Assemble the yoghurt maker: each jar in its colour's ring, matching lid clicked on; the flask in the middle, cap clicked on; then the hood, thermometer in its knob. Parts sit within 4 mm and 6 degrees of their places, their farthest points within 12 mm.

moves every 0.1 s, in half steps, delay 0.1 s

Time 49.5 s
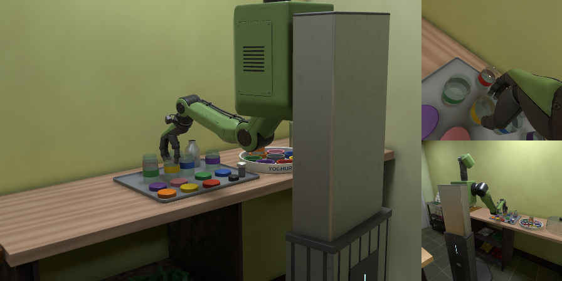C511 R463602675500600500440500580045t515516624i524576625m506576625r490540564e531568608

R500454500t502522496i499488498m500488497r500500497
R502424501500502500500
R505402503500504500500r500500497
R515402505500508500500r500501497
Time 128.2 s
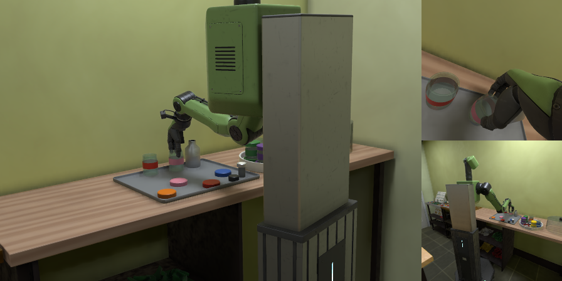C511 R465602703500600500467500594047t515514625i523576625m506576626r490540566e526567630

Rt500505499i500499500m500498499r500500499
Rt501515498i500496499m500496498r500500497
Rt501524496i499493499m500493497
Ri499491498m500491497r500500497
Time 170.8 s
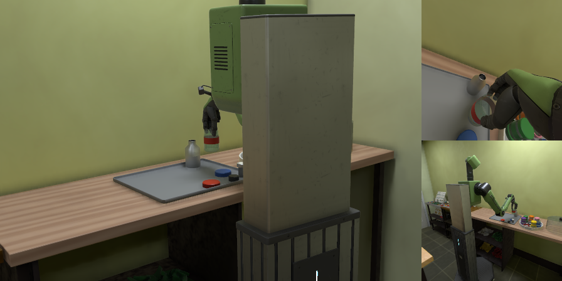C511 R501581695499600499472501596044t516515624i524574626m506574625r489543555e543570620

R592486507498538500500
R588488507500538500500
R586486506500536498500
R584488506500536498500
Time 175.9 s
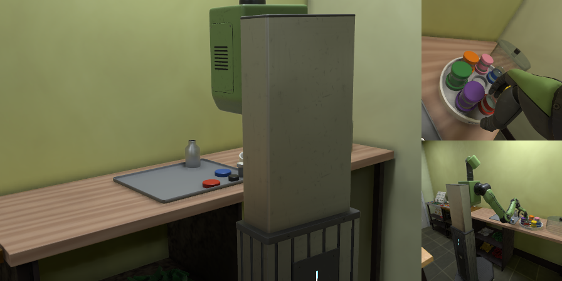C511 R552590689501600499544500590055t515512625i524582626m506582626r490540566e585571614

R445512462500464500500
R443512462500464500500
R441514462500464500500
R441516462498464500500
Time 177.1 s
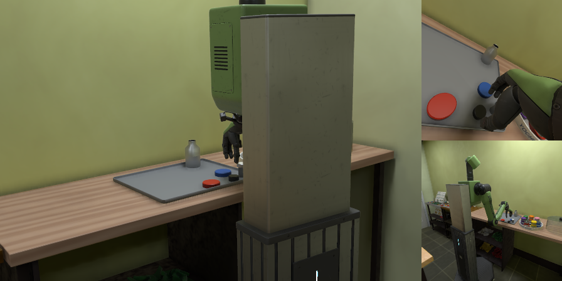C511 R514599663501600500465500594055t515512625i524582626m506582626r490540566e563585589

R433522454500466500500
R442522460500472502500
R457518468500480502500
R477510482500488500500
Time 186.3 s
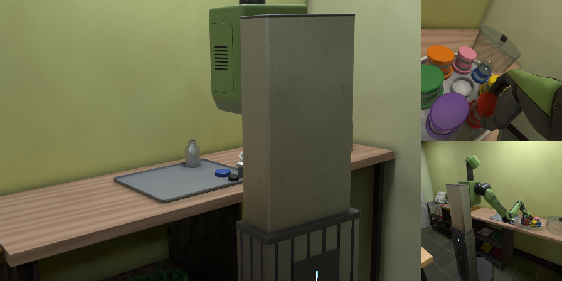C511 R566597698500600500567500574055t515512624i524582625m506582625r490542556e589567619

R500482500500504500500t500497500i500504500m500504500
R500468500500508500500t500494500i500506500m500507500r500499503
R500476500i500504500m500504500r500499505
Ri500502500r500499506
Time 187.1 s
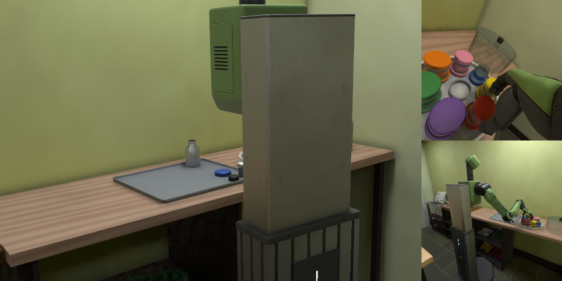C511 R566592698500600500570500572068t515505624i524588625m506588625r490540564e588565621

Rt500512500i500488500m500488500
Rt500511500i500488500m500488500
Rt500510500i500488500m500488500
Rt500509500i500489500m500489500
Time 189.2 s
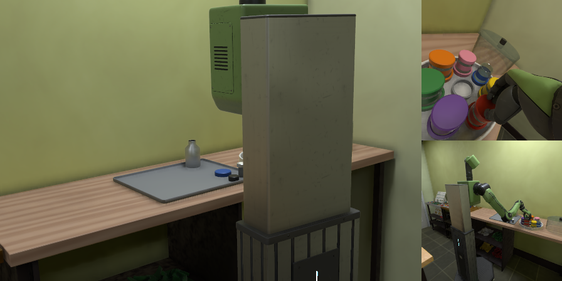C511 R566594698500600502566499575019t515531624i523566625m506564625r490540565e589566619

R504492501494510499500t500484501i501514500m500515501r500500501
R498482502496504499500t500475501i501519500m500523501
R487476496500496500500t500477500i500519500m500519500
R470480487500484500500
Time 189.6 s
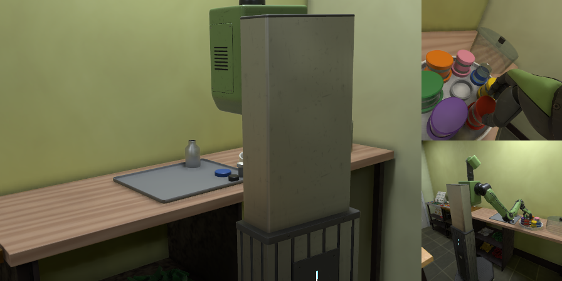C511 R565592698500600500568500573058t515511625i524584626m506584626r490540566e588566621

R454490486500474500500
R447500489500468500500t500498500
R443504488500466500500
R440502486500464500500
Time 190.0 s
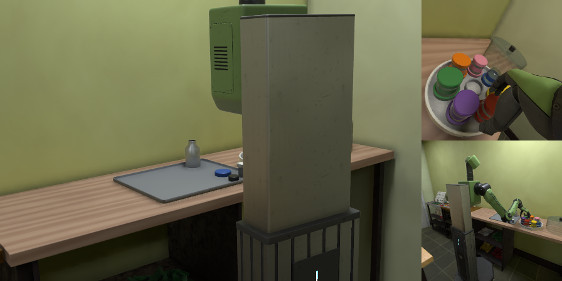C511 R554591696500600500550500587068t515505624i524588625m506588625r490540566e584569618

R438502484500464500500
R436504483500466500500
R434506485500466500500
R434508485500464500500
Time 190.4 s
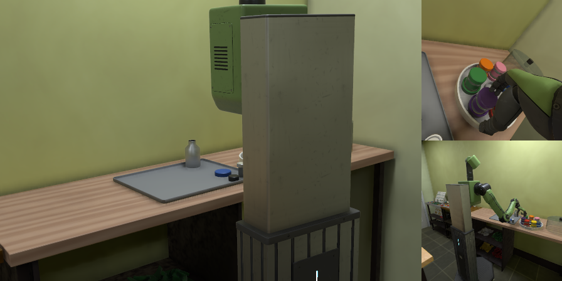C511 R543591692500600500529500596068t515505624i524588625m506588625r490540566e579572616

R432508485500464500500
R428508482500466500500
R426510482500466500500
R426516482500466500500
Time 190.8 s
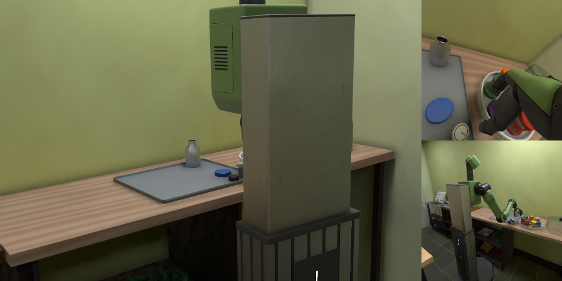C511 R528593689500600500502500600068t515505624i524588625m506588625r490540566e570576612

R426522482500466500500
R430530482500468500500
R436538483500472500500
R453546488500480502500
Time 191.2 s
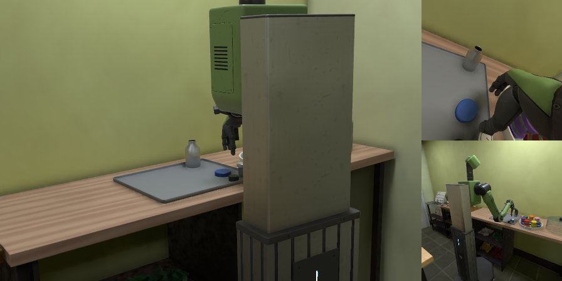C511 R513598685501600500478501597068t515505624i524588625m506588625r490540566e560579608

R475544494500488502500
R490528496
hold
hold
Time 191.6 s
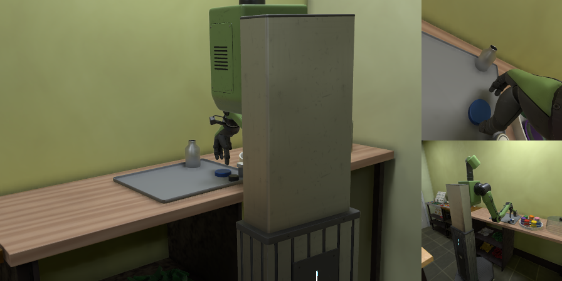C511 R508605684500600500470500595068t515505624i524588625m506588625r490540566e556580604

R498500500
R498504500
R498526500500498500500
R500548498500496500500
R501552496500496500500
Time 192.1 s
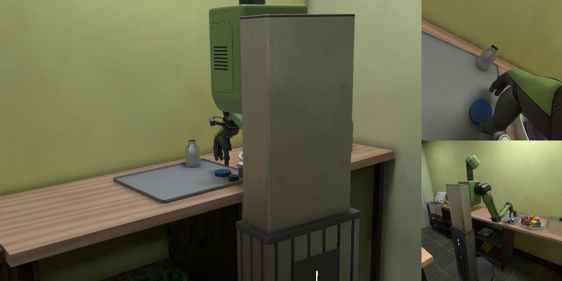C511 R508607684500600500470500595068t515505624i524588625m506588625r490540566e556581603

R500540498
R500522500
hold
hold
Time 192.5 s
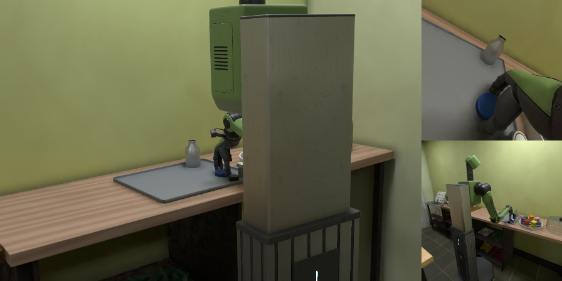C511 R508616684500600500468500595068t515505624i524588625m506588625r490540566e557582601

hold
Rt500506500i500495500m500495500
hold
Ri500495500m500495500
Rt500505500i500495500m500495500
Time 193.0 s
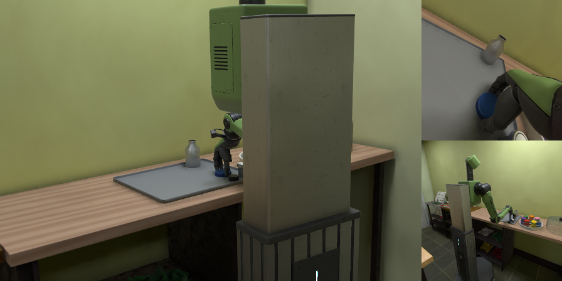C511 R508616684500600500468500595059t515510624i524584625m506584625r490540566e557582601

Ri500495500m500495500
Rt500499500i500495500m501500500
Rt500505500i500499500m500499500
Rt501514499i499496500m500495499r500500498
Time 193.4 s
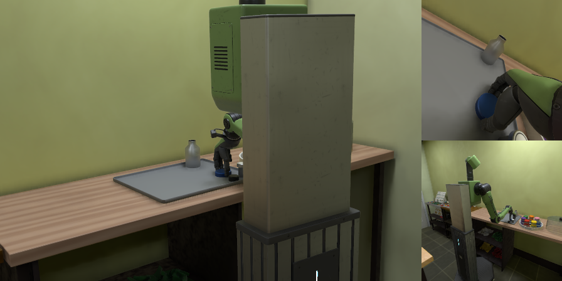C511 R508616684500600500468500595056t515510624i524580626m506582625r490540566e557582601

Rt502523497i499492499m500490498r500500497
Rt502522497i499490499m500489498
R500488500t501522496i499487498m500488497r500500497
R500468500500502500500r500500497
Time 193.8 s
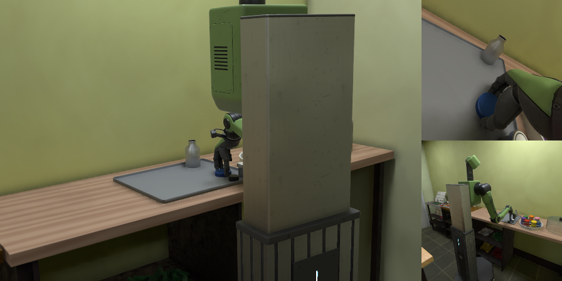C511 R508616684500600500468500595053t515513624i524581626m506581625r490540563e557582601

R507446505500506500500m500488498
R516428513500510500500r500500497
R529420523500516500500
R545426532500524500500t502523497i498489499r500501497
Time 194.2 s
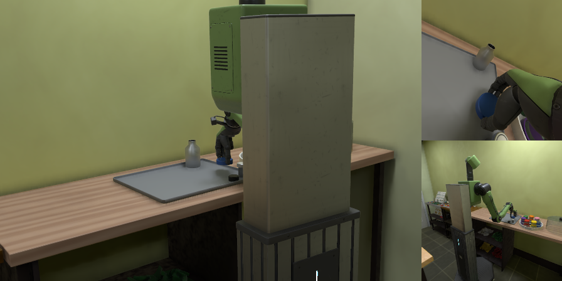C511 R510603686500600500474500597053t515513624i524580625m506580625r490540559e557580604

R558440538500530500500
R568456544500534498500
R573470549500536498500t502523496r499501499
R578480554500538498500
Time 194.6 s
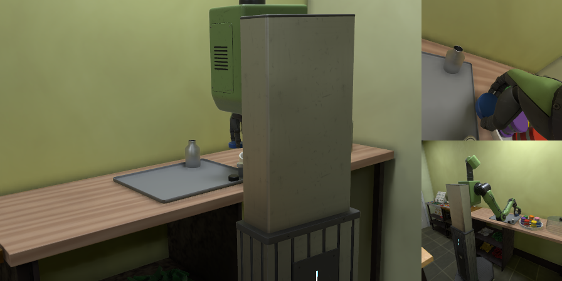C511 R523592694500600500497500600053t515513624i524580625m506580625r490541557e563576614

R582488554500538498500
R586492557500538498500r500501499
R588498557500540500500
R591500560500540500500
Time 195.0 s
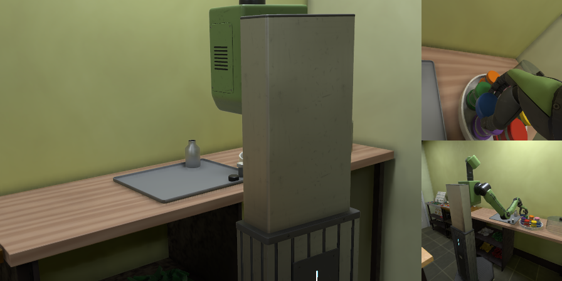C511 R541589706501600499525500597053t515513624i524580625m506581625r489542556e571569623

R595502563500538498500
R597502563502534498500
R597502561502532500500
R597504561502528500500
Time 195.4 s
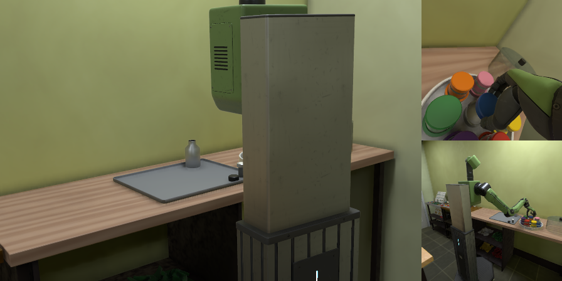C511 R563590722500600499553501585053t515513624i524580625m506581625r490543556e577559633

R586506555502522500500
R570510542502514500500
R546508526
R519504509
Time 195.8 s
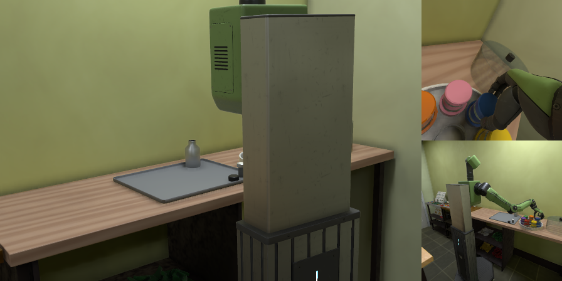C511 R577592731500600499563501578053t515513624i524580625m506581625r490543556e578552638

hold
hold
hold
R500514498
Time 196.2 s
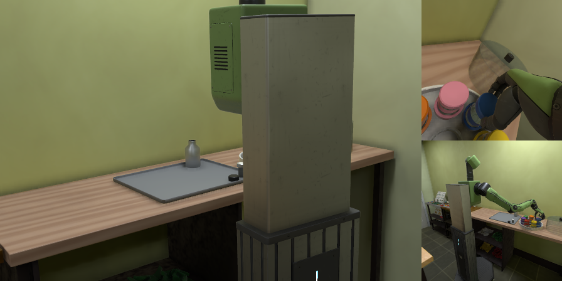C511 R578592731500600500562500578053t515513624i524580625m506581625r490543556e578551639

R500524498
R498520498
hold
hold
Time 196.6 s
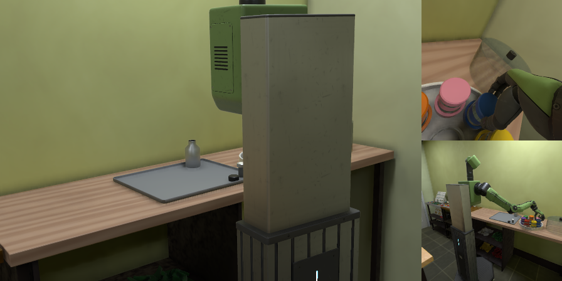C511 R579596731500600500562500578053t515513624i524580625m506581625r490543556e578552638

R498500500500502500500
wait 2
R500500500500500500500t500517498i499491499m500491498
R500502500t500506500i500497500m500497500
Rt500499500i500501500m500501500
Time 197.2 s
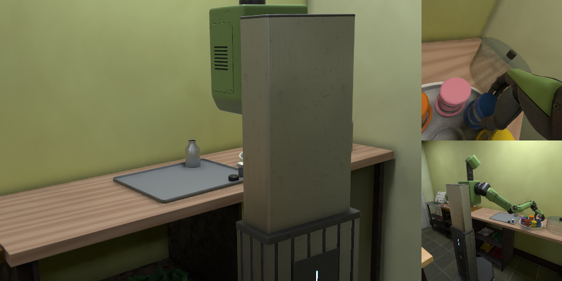C511 R578596731499600500563501578053t515513624i524580625m506581625r490543556e578552638

R498498500t500498500i500502500m500502500
R498484498t500497500i500504500m500503500
R500470498500502498500t500496500i500504500m500504500
R502476498t500494500i500506500m500506500r500498504
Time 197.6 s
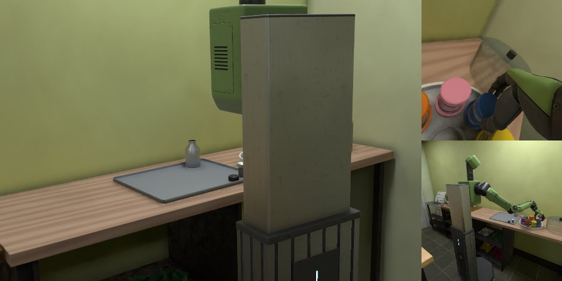C511 R578595731499600500563501578058t515510625i524583626m506583626r490543556e578552638

Rt500496500m500504500r500497506
R500498500i499502500r501497507
Rr500499506
Rt500504500i500497500m500496500r500500505
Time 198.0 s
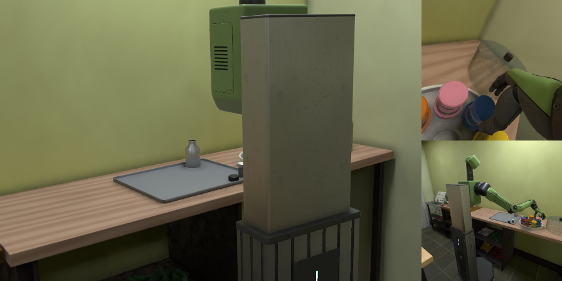C511 R579592731500600500563500577068t515505625i524588626m506588626r490539562e579551639

Rt500511500i500489500m500488500r500501503
Rt500511500i500489500m500488500
Rt500511500i500489500m500488500
Rt500510500i500488500m500487500
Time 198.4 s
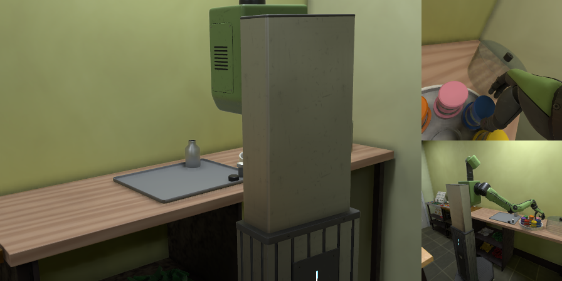C511 R579592731500600500563500577051t515513625i524579626m506578626r490540566e579551639

Rt500510500i500487500m500489500
Rt500510500i500494500m500494500
Rt500504500i500496500m500497500
Rt500504500
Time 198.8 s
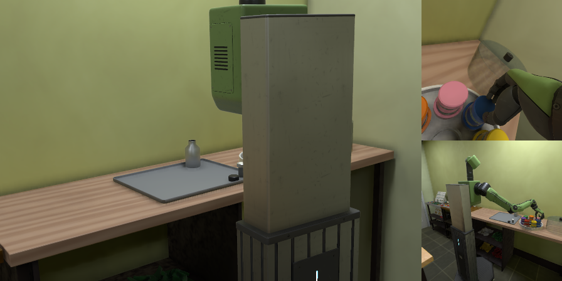C511 R579592731500600500563500577026t515525625i524566626m506566626r490540566e579551639

Rt500504499i500496499m500497499r500500499
R498502500t500502500i500499500m500500499r499500500
R498510500500498500500t500501500r499500500
R498518502500496500500i500501500r500500501
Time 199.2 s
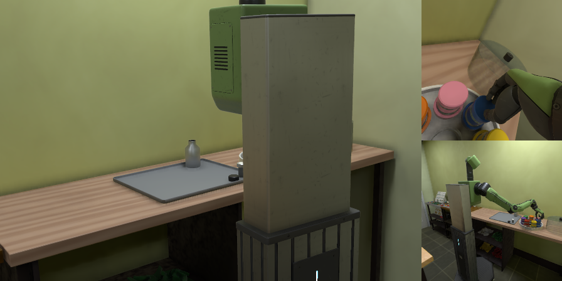C511 R578593731500600500563500578019t515529624i524564625m506564625r490540566e578551639

R500524502500496500500r501500500
R500530500500496500500
R500540498
R502550498498496500500
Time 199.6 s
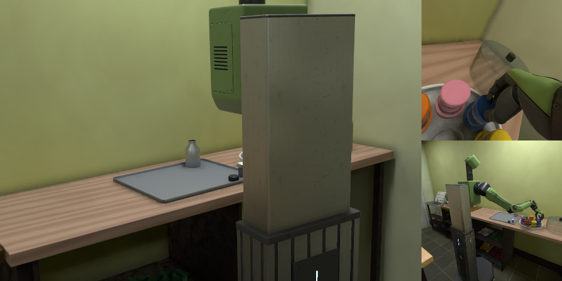C511 R578594731500600502561499579020t514529624i524564625m506564625r490540566e578551639

R502550498496498499500
R505550497t502501500m501500501
Rt502503499
Rt502508499i500498500m500498500r500500498
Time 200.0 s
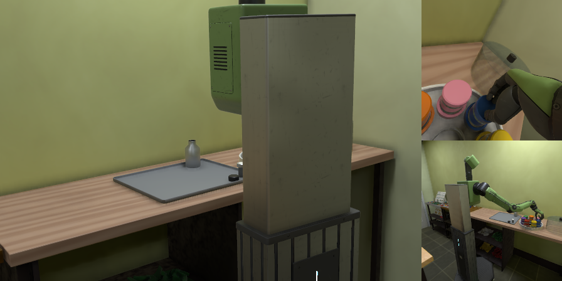C511 R578594732499600502560499580020t513529624i523564625m506564624r490540566e577551639

R505544495t503510498i500497499r500500497
R505518495494504499500t502506499i500501500m500502500r500500498
R505492497494506499500t502496500i500507501m500508501r500500501
R492478497t500486501i500510501m500512501r500500502
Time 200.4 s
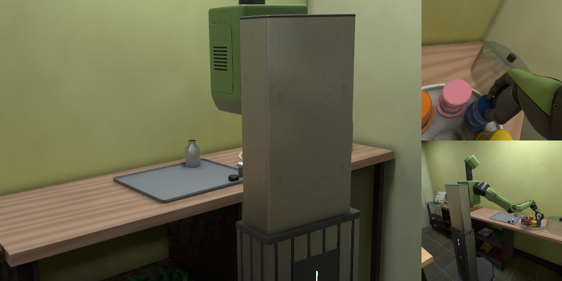C511 R578594731500600501561499579015t515533623i524564625m506563624r490540564e578552639

R475470492500496500500t500486502i500511501m500510501r500500502
R443472486500484500500t500491501i500506500
R415480486500474500500i500502500
R398488489500468500500
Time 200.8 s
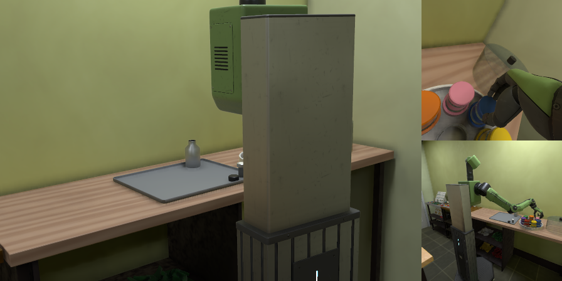C511 R572590730500600500558500582040t515520625i523575626m506575625r490540566e576552639

R396492489498464500500
R395492486498464500500
R395490484500464500500
R395490486500464500500
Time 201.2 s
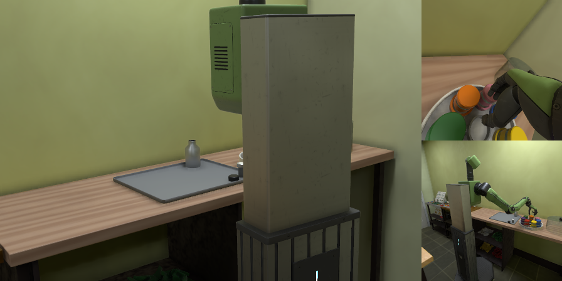C511 R551587727500600499535501594042t515518625i524575626m506575625r490540566e568556637

R392492488500464500500
R392494488500464502500
R391494486500464502500
R393492484500466500500
